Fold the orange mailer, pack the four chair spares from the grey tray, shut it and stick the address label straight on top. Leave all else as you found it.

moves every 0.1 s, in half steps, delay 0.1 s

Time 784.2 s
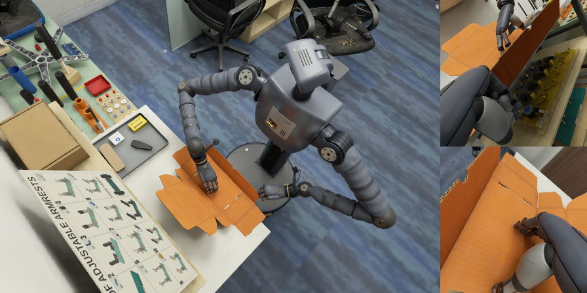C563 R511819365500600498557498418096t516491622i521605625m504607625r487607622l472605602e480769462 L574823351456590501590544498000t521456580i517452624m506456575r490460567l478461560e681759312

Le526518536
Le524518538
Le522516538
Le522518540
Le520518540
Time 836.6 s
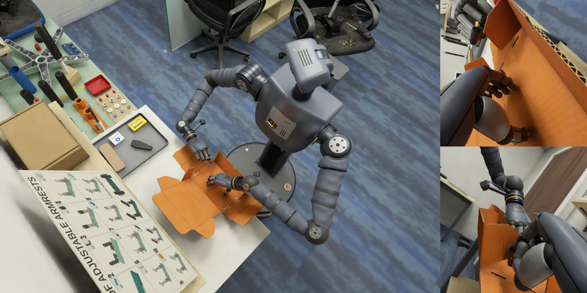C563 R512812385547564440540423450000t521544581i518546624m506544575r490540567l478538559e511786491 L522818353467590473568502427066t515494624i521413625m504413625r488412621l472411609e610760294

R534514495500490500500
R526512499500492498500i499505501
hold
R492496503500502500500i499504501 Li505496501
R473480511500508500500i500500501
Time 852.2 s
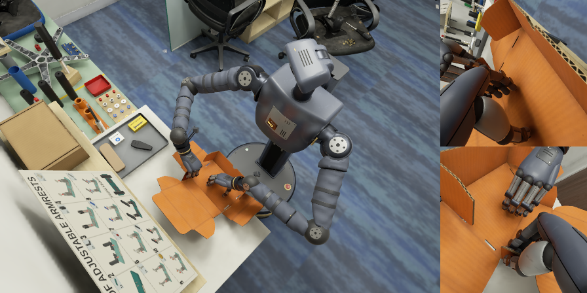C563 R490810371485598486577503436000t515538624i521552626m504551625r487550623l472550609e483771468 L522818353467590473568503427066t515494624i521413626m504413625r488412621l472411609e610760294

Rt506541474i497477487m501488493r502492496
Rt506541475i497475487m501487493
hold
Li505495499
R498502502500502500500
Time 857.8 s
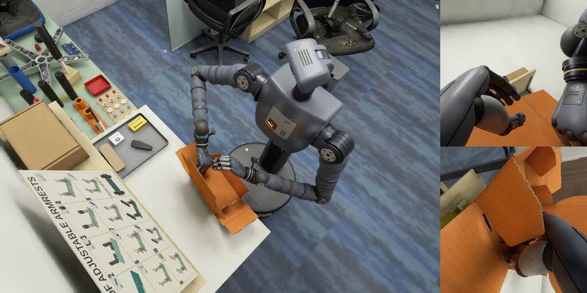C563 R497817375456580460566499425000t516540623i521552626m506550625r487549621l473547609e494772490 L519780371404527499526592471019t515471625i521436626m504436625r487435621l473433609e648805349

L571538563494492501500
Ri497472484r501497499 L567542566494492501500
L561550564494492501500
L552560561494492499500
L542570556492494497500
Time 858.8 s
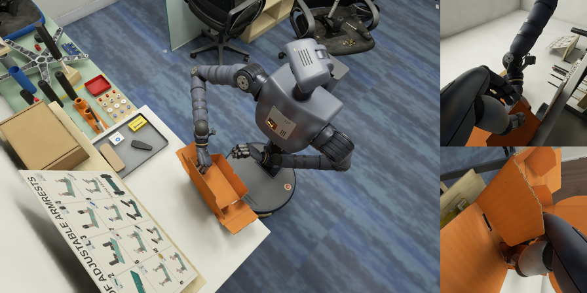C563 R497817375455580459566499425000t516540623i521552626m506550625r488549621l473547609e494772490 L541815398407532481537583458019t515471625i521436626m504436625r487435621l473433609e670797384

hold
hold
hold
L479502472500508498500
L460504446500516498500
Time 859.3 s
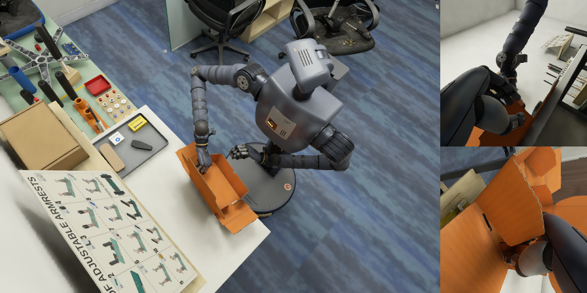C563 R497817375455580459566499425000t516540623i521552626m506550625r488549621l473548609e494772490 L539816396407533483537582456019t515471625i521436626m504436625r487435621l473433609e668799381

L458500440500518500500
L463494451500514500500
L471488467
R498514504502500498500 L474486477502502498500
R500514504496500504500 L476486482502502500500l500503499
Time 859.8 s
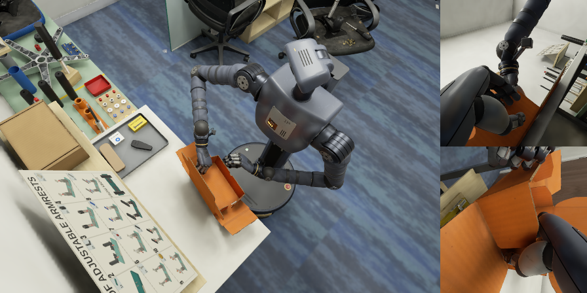C563 R497817375455580459567499425000t516540623i521552626m506550625r488549621l473547609e494772490 L530814385406533493532582452019t515471625i521436626m504436625r487436621l472432609e659804362

R503514506493500511500t506537478 L480486486r500499501
R503514506491502515500 L487492493
R503514506491502515500 Lr500496502l500499500
R502514504495500509500
L500500498r500493503
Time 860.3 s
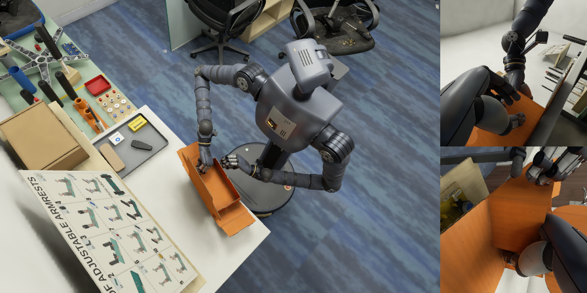C563 R497817375446570453566501425000t516540623i521552626m506550625r488549621l472547609e499775493 L528812384406532493532582453019t515471625i521436626m504436625r488439620l473433609e657804360

L522504498r499493503
L546504493r499493502
L560502482r500499500
L561502466500502498500r500502499
L557500446r500503499
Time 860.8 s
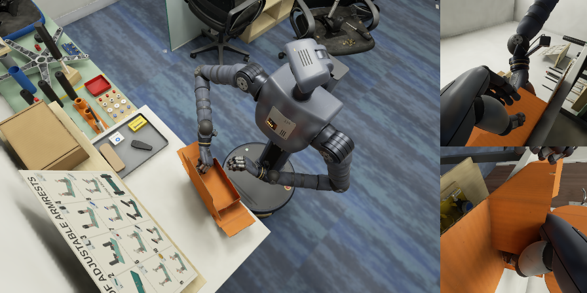C563 R497817375446570453566501425000t516540623i521552626m506550625r488549621l472547609e499775493 L540813379406533494532582452019t515471625i521436626m504436625r488433622l473433609e668799356

L557496430502502498500
Rl502498499 L556494422502504498500
L556494420502504498500
L556496420
L556494422502502498500
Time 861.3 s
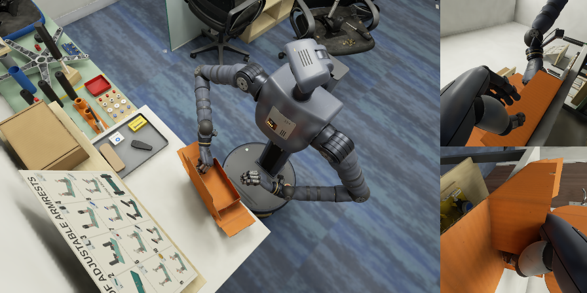C563 R497817375446570453566501425000t516540623i521552626m506550625r488549621l473547609e499774493 L556811359406535497532582452019t515471625i521436626m504436625r487435622l473433609e681785341

L556494422502504498500
L554496418
L552498416500504496500
L548498417499508494500
L544500413501510490500
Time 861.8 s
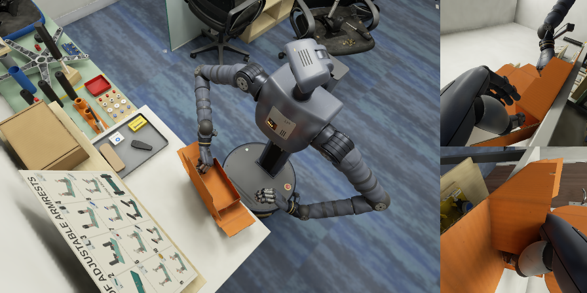C563 R497817375446570453566501425000t516540623i521552626m506550625r488549621l473547609e499774493 L571810336408538503532581451019t515471625i521436626m504436625r487435622l473433609e688768327

L535502408501512486500t500501500i500499500m500499501
L519504406498516484500
L505506407498518482500t500504500i500496500m500496500r500497500l500496500
L485506409500518482500i500496500m500496500r500496500
Rt505537479i497471483r500498499l502498499 L471506416502516484500
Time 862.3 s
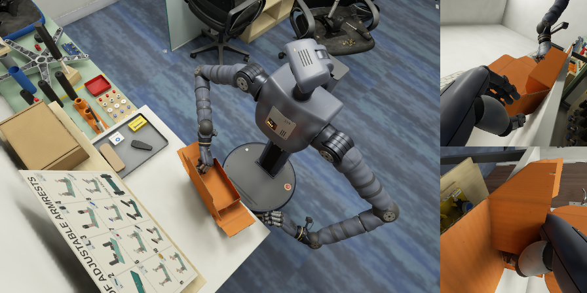C563 R497817375446570453566501425000t516540623i521552626m506550625r488549621l473547609e499774493 L576811312416551516536576446026t515474625i521433626m504433625r487432622l473430609e682760314

L477504450503510490500
L490502485
L498500500
hold
L492500497t500501500m500499500r500499500l500499500
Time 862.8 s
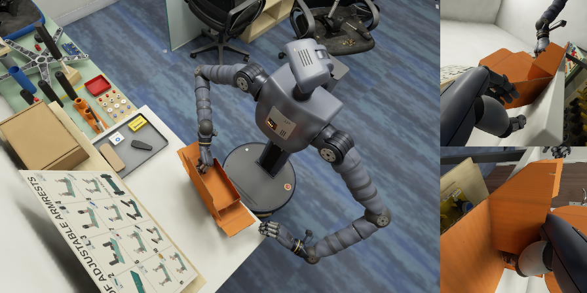C563 R497817375446570453566501425000t516540623i521552626m506550625r487549621l473547609e499775493 L573812305419555521537575445028t515475625i521431626m504431626r487431622l473429609e677762311

L460502480499508494500
L428504461499514490500t500502500i500499500m500499500r500499500l500498500
L413504454501516488500
L416504462501516488500i500498500m500499500r500499500
L427502477499514490500
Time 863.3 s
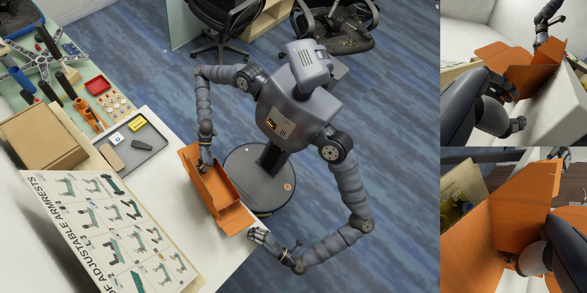C563 R497817375446570453566501425000t516540623i521552626m506550625r487549621l473547609e499774493 L556813297427561530536572441031t515477625i521430626m504430626r487430622l473427609e658771305

L439500494501510492500t500501500i500498500m500498500r500498500l500499500
L451498511
L462492522504500502500t500503500i500497500m500497500r500497500l500497500
L471486527509498507500t500505500i500496500m500496500r500496500l500495500
L477478528513494513500t501503500i500498500m500497500r500497500l500497500
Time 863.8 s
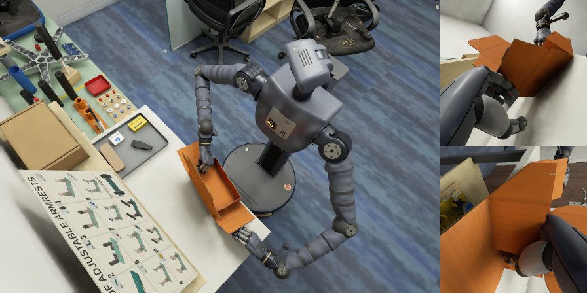C563 R497817375446570453566501425000t516540623i521552626m506550625r487549621l473547609e499775493 L543811300429560536534574442038t514479625i521426626m504427626r487426622l473424609e647775303

L479470532516488518500t501507500i500494500m500494500r500494500l500495500
L480462536516486522500t500503500i500497500m500497500r500498500l500498500
L476462543516488520500t500507500i500493500m500493500r500493500l500495500
L473466549514492515500t500503500i500498500m500497500r500497500
L467474556t500505500i500495500m500493500r500495500l500494500
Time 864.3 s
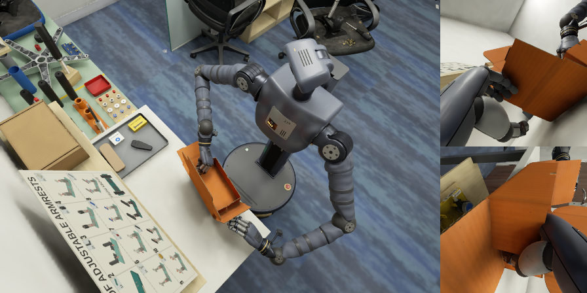C563 R497817375446570453566501425000t516540623i521552626m506550625r487549621l473547608e499774493 L537801311416542535526587457052t515487625i521420626m504419626r487419622l473418609e651781309

L462482560502502500500m500497500l500497500
L462492558495508492500t500504500i500493500m500497500r500496500l500497500
L467500552491510487500t500503500i500493500m500498500l500497500
L472508541484510483500t500504500i500491500m500497500r500496500l500496500
Rt504537479m500488493r501498500l499501500 L477514532480508482500
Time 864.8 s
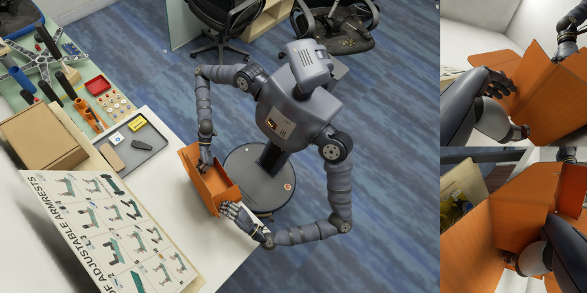C563 R497817375446570453566501425000t516540624i521552626m506550625r487548621l474546608e499775493 L528799326422551537529582450063t515492625i520413626m504414626r487414622l473411609e646780307

L486510520487504487500i501495499
Rm501490494l501500500 Li501498499
Rm503495497 Li502500500
Rm502493496 L498502498i502502500
Rm500488493 L498504500496500498500t500501500i501502501r500501500l500501500
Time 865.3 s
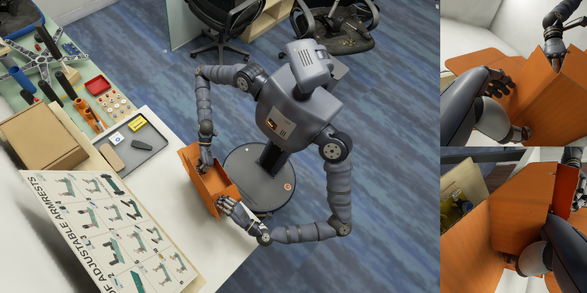C563 R497817375446570453566501425000t516540623i521552626m504550625r488549622l474548609e499775493 L527801328426557536533577445068t515494625i521408625m504413626r487412622l473410609e644778305

L494510505485502489500t500495500i500505501m500502500
L493518509476504480500t501488500i500509501m500504500r500502500l500502500
Rm499486491 L493520509470504479500t501475497i500516500m500507499
L495520507468502479500t502473495i500520499m500509498r500505500l499504500
Rm499487492l502498499 L494520505468500479500t501482497i500514499m500506499r500507500l499506500
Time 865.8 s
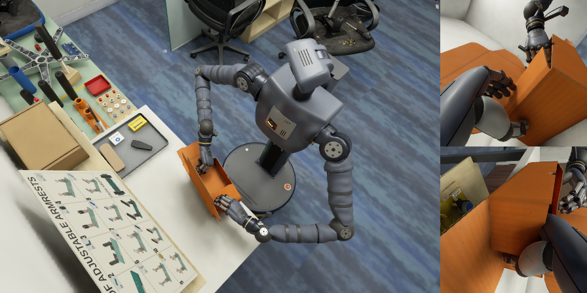C563 R497817375446570453566501425000t516540623i521552626m503550625r488548622l474548609e499775493 L526805329436574523542558430045t514479624i521417626m504421625r487415622l473413609e641769298

Ri497471483m501492496 L495520509468500479500i500513499m500507500r500508500l500507500
L495520509468500481500t502496499i500508499m500504500r500510500l500509500
Rm501491495l501499499 L497524508466500485500t503504501i500504500m500501501
L497528506467500487500i500501500
L498526502465498489500t502498500i500503500m500502500r500505499l500505500e464452482
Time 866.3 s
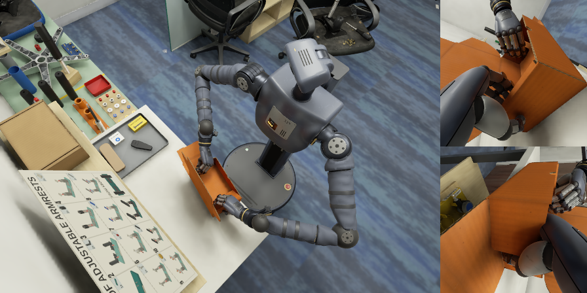C563 R497817375446570453566501425000t516540623i521552626m504550625r488548622l474548608e499775493 L526811329449586496549526417038t515477623i521423625m504425625r487427622l473425609e634754290

Rm501489494 L500526500463498492500t500497500e467468489
L498524500465498493500t500497500i500505500m500503500r500503500e474490497
Rt505536480m499487492 L498516498480498496500t500496500i500505500m500503500r500502500l500502500
Rm497484489 L498506496t500495500i500506500m500503500l500502500
Lt500494499i500506499m500504499r500502500l500503500
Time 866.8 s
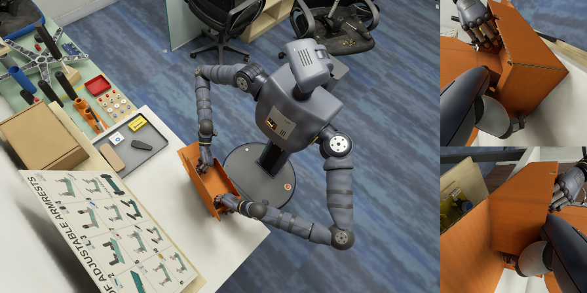C563 R497817375446570453566501425000t516540624i521552626m505550625r488548622l474548608e499775493 L526816329453585476551504414028t516472623i521428625m504430625r487432621l473430609e628750289

Rm500488493l502499499 Lt500493498i500507499m500504499r500503500l500503500
Rm500491495 Lt500492498i500507499m500505500r500504500l500503500
Rm501493496
Rm502495498l501500500 Lt500497500i500502500m500502500l500502500
Lt500498500r500502500l500502500
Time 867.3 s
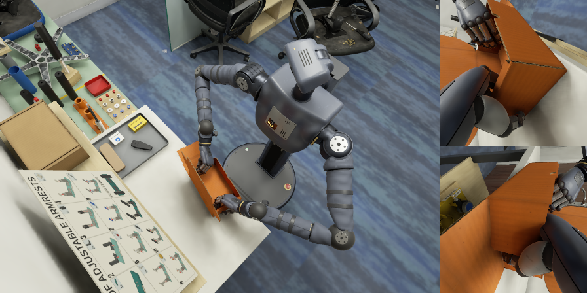C563 R497817375446570453566501425000t516540624i521552626m503550625r488548622l475548608e499775493 L526816328453585476551504414021t516470623i521433625m504434625r487436621l473433609e629750289

Rm502493497l499500500 Li500501500l500503500
Lt500498500m500501500r500502500
Rm502492495
R498506500m501491495 L500502498498500502500t501489497i500506499m500503499
R500498500m501490494l501499500 L501502494496500504500t502480493i500510497m500506498
R500496498 L503500494497500506500t502480493i500510497r501503499
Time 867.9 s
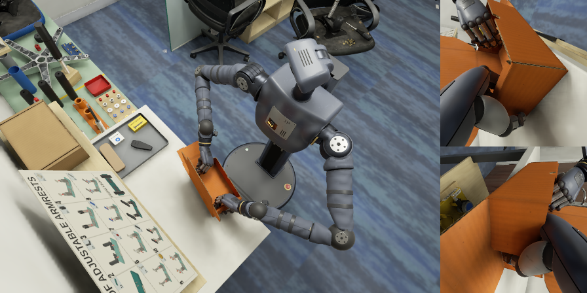C563 R497817375446570454566501425000t516540624i521552626m504550625r488548622l474548608e499775493 L526816328452584475551504414018t516468623i521434625m504436625r487438622l473436609e630750289

R500496498m500489494r500497498l499501501 L502496498t501482494i500509498m500506499l500502500
Rt503537479m499488492 L502494500498500502500i500507499m500506499r500503499
Ri496470482m501490494r500498499 L502494498498500502500t501487495i499507498m501506498l500502500
Rm502494496l499499500 L502496498t501484494i499509497m501508497r500503499l500503500
Rm499488492 L502496498498500502500t501482493i499510497r501504499
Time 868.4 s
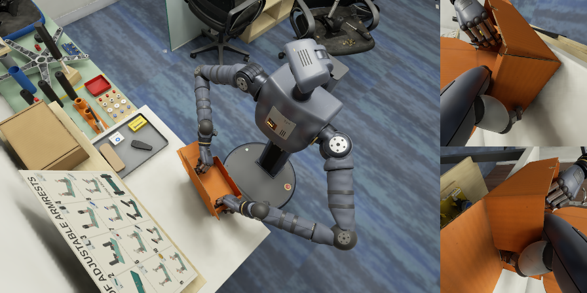C563 R497816375446570453566501425000t517540624i522552626m507550625r488547621l473549609e499775493 L527815327449582473551503414004t516460621i521441624m504440624r487439621l473438609e631750289

Rm498486492 L502494498t502481492m500508497l500502500
Rm500489494l500499500 L502494498500498502500t502479491i500511497m500509497
Lt502478490i500512496m500510496l501502499
L502498498500500502500t502476489i500513495r500505498l501503499
Rm501491495 Lt502475488i499513495m501511495
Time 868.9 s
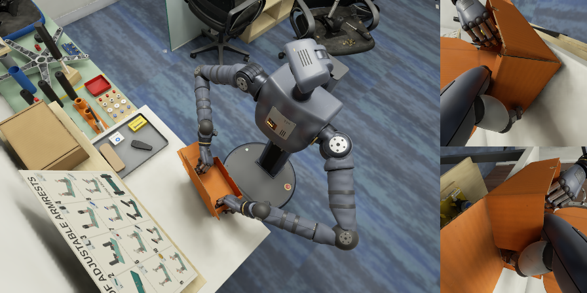C563 R497816375446570453566501425000t517540624i522552626m504549625r488547621l473547609e499775493 L527814326449581473551503414004t516460622i521442624m504441625r488440621l473439609e633750289

Lt503474487i499514494l500502500
hold
Lt503472486i499515494m500512495l501502499
Rt502536479r501497499 L500500500
Lt503470484l501503499
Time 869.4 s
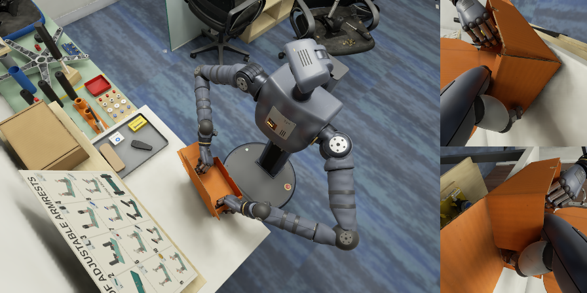C563 R497816375446570453566501425000t517540624i522552626m504550625r488548622l473547609e499774493 L527813326448581473551503414003t516460622i520442624m504441625r488440621l473439609e633750289

Li500516494m501513494l501502500
Lt504469483i500517493r500505498
hold
Lt504467481m500514493
R502500502 L500498500t504466481i501518492r501506498
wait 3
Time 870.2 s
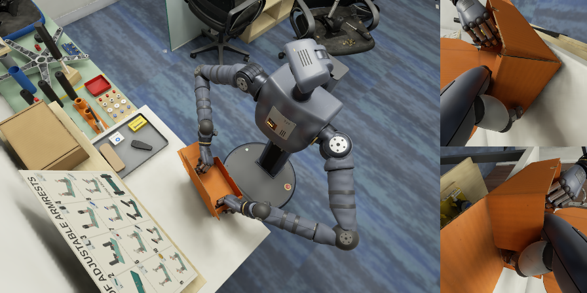C563 R497816375446570453566501425000t516540624i522552626m504550625r488548622l473547609e499774493 L527813326448581473551503414003t517460622i522442625m505441625r488440621l473439609e633750289

L500510500499498506500t503468483i498516493l500503499
L500520502495498509500t502475488i498512495m500512494r500505498l500502499
L500522502495498509500t501479491i498510496m500510495r500504499
L500520502497500508500t501482493i498508497
Rt501536480l501499499 L502522502497500506500t501484494i499506498m500509496r501503499l500499500
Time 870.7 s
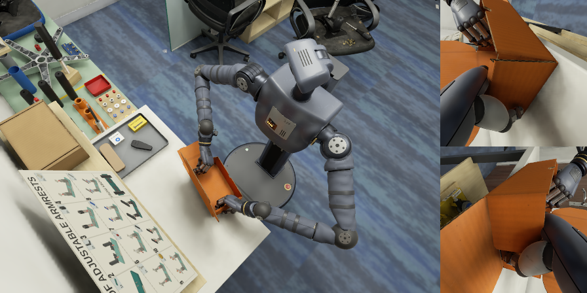C563 R497816375446570454566501425000t516540624i522552626m504550625r488548622l473548609e499774493 L527816327443577470551504414004t516461623i521443624m504442625r487441621l473440609e635755291

L502526502t501486494i500505498m500508496
L502532500498498502500t502485494i500507497m500505498l499499500
L502536500r500502499
L502534500496500502500t502485495i499505499m501504499r500501500e501516506
Le503514506
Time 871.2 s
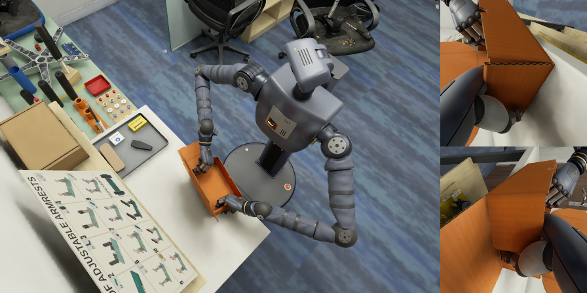C563 R498816376446570453566501425000t516540624i522552626m504550625r488548622l473547608e499774493 L527817327442575469552504415004t514463623i521444624m504443625r488441621l472439609e635757291

Lt503486495
hold
L502530498m500503498
L502514498
L502498500t503489497i500503499m500502499
